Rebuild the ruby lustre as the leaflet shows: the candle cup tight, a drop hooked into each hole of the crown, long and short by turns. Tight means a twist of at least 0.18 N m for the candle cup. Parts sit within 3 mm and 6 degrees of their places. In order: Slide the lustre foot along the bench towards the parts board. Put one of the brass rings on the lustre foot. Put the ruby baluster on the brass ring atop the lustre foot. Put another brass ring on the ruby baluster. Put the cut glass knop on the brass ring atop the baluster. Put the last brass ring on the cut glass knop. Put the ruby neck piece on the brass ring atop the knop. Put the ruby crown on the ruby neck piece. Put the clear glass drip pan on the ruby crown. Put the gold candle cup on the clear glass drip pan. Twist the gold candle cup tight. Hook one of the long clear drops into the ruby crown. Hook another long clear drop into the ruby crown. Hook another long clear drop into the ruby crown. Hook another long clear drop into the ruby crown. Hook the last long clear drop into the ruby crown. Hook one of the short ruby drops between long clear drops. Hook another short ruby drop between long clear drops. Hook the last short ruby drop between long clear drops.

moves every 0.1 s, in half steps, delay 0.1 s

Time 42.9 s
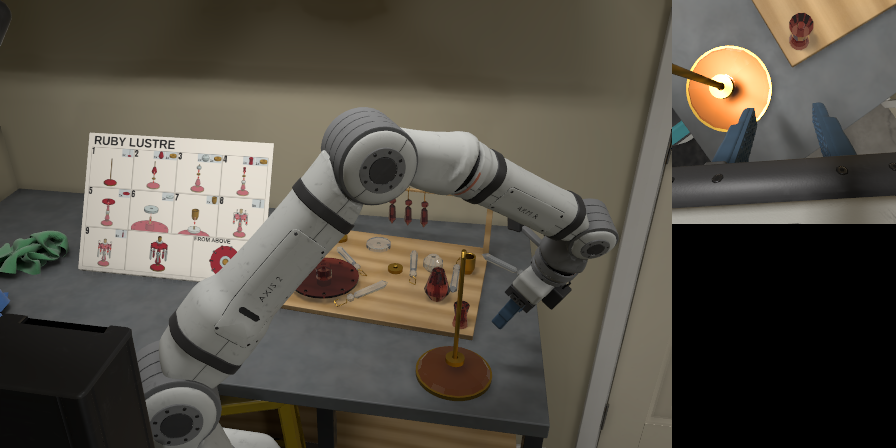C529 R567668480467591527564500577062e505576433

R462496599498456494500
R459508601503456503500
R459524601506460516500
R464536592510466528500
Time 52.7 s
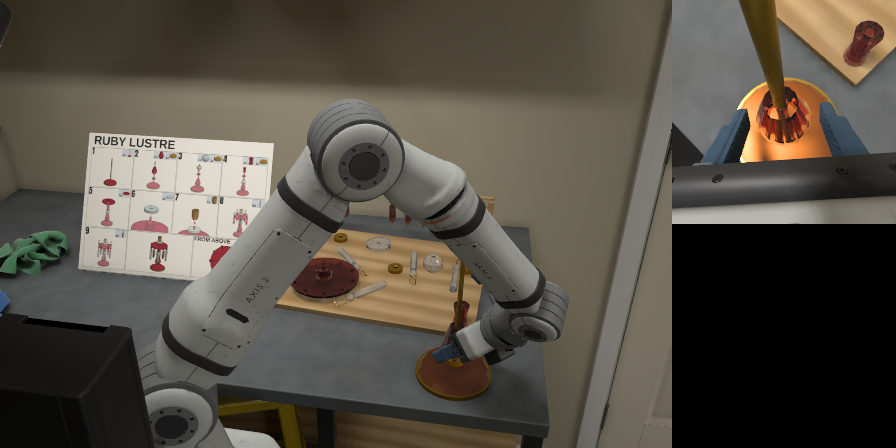C529 R545679468463574556583500555066e500569420

R512434483497502497500
R505412496496504498500
R496390511495506497500
R491378520492506496484
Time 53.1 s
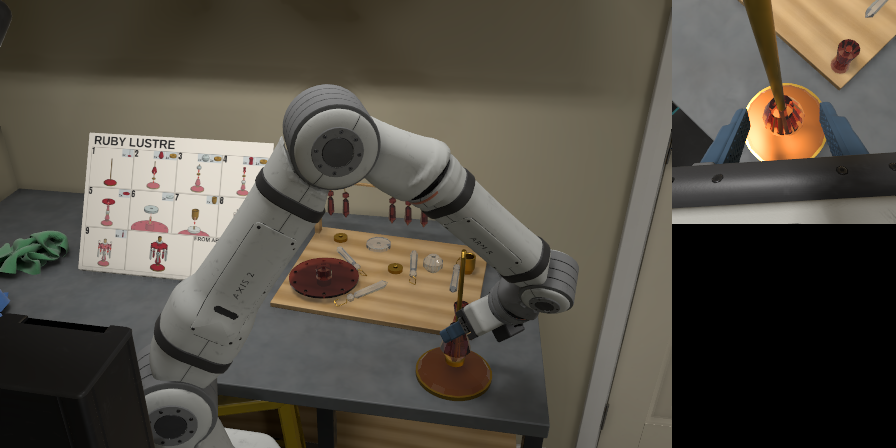C529 R546661467466577555585500553066e490562418

R482376538492508496500
R476384556491510495500
R467412582491510495500
R458442603491508495500
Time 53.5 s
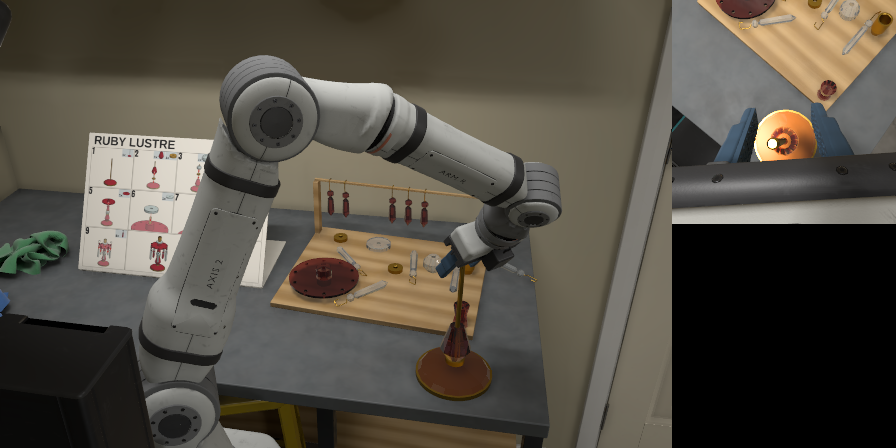C529 R541638479473582551588500548050e474555419

R452478618492508496500
R450500625495508497500
R448516626497508497500
R448526626497506497500
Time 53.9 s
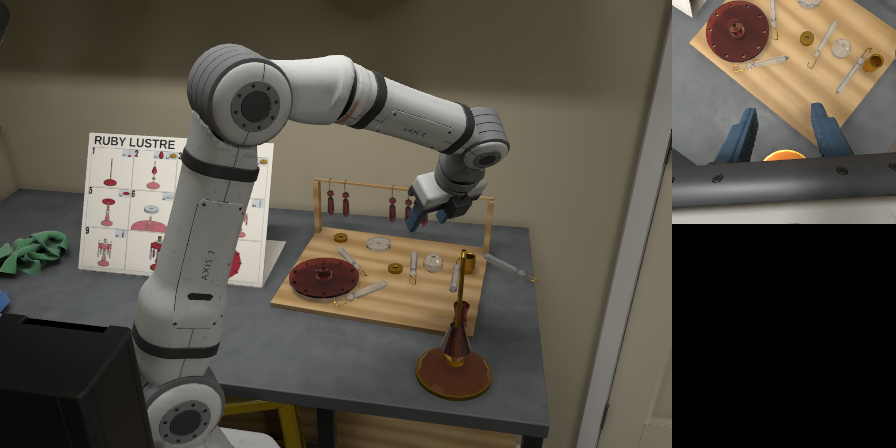C529 R531636504478585547590500543050e469554426

R448538626499504498500
R447548624501502502500
R449558620505500503500
R449566615508498504500
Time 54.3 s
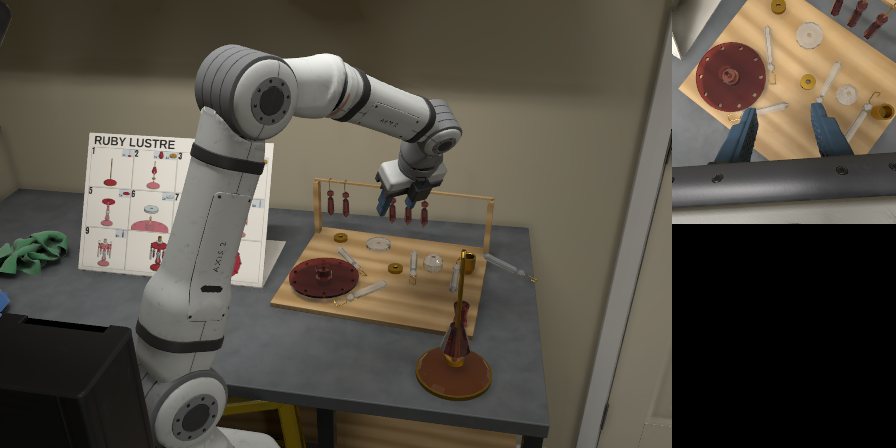C529 R520645530478585547591501541050e471558438

R452578608511496504500
R452584605514496504500
R454588601514494504500
R455588599514494507500
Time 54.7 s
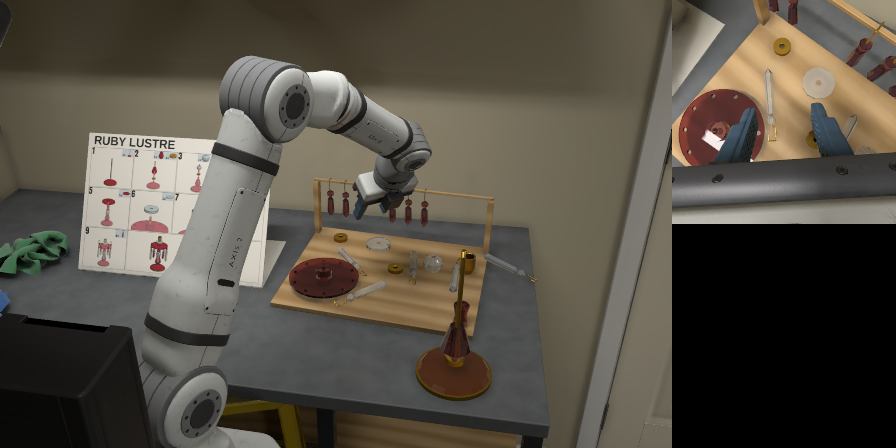C529 R510660553474581553590500544050e475566453

R457586593514494507500
R462578583512494505500
R470558561510496502500
R482540538507498502500
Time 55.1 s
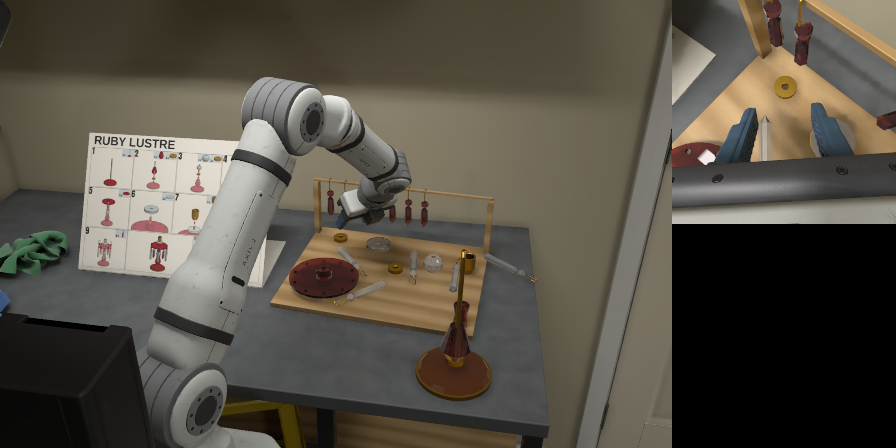C529 R502675570469576557588500548050e478576467

R493522516
hold
hold
hold
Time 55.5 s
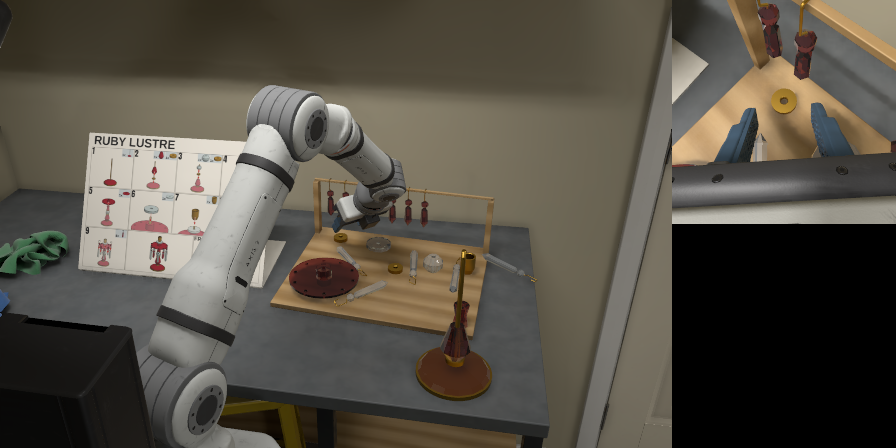C529 R501678573468575558588500548050e479579470

hold
R494516508
R487532519
R483542527
R483538527
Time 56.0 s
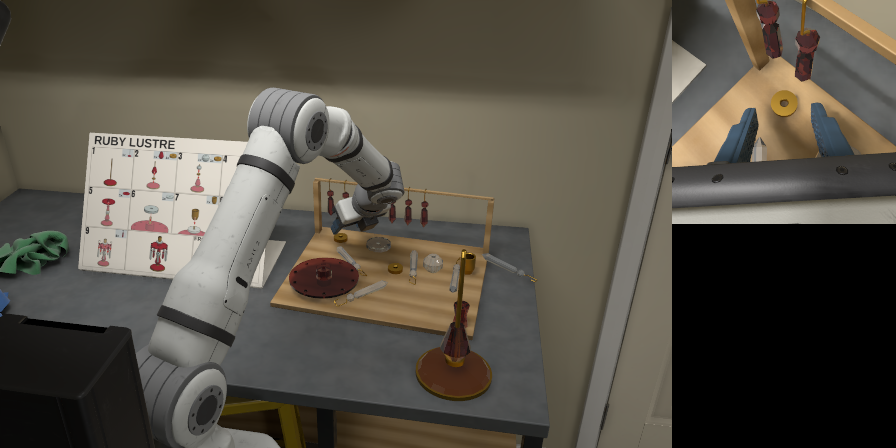C529 R500682576468575558588500548050e479582473

R484532521
R488526517
R494514508
hold
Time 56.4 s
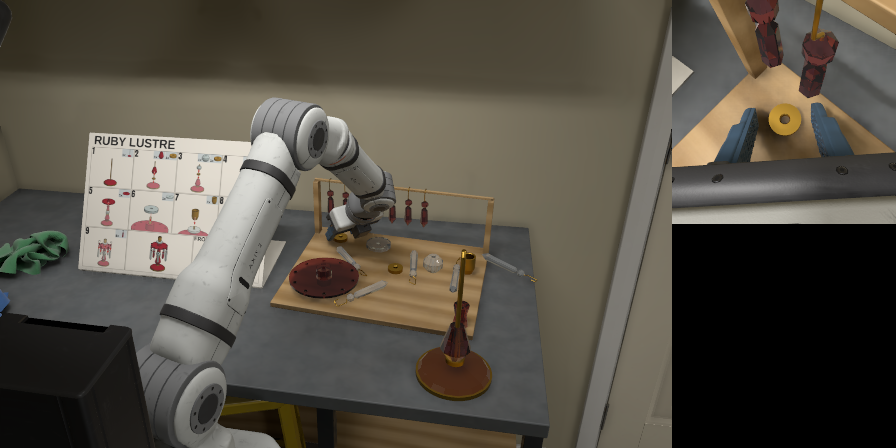C529 R497688580468575558588500548050e479586477

hold
R500502497501500502460
R500502497500500500460
R499502496500500500460
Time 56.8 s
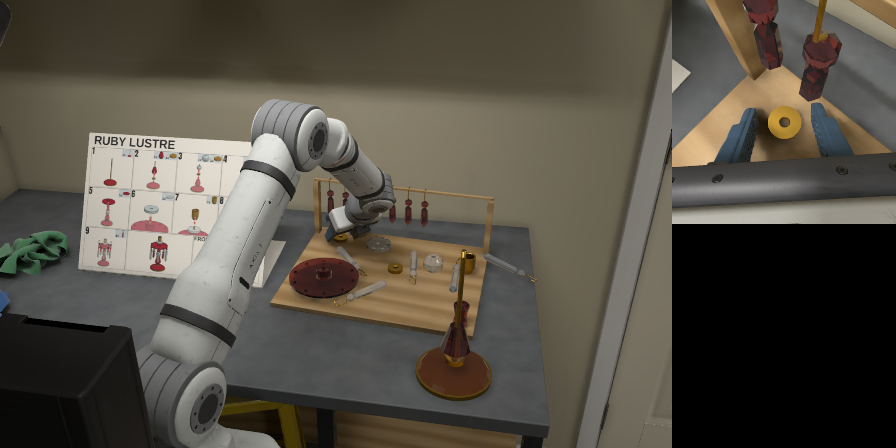C529 R497688580468574559588500548050e479586477

R497498497502500499460
R497500497500500500461
R499500498500500500500
hold
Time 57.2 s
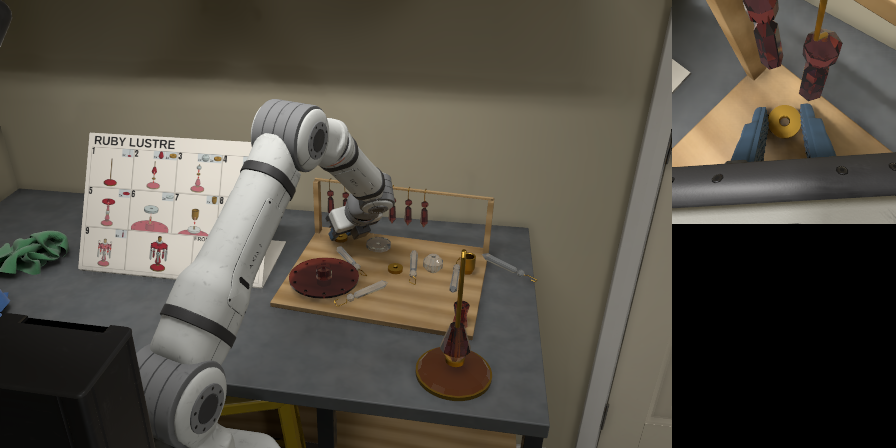C529 R497688580468575558588500548030e479586477

hold
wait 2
R503484487
R508468475
R517456452
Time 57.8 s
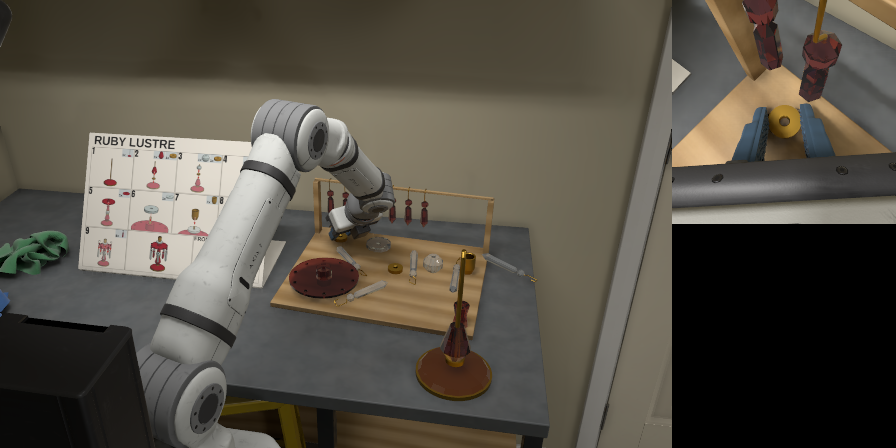C529 R497686580468575559588500548030e479584475

R526456431500498500500
R537450410500496500500
R544440393
R546436384500496500500
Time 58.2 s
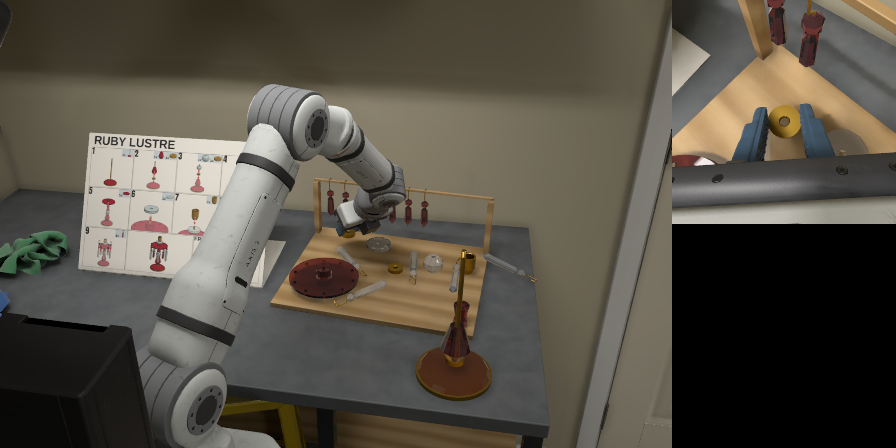C529 R504676565468574558587499549030e479574463

R547436381
R550436381
R550436381498498501500
R548436382498496501500
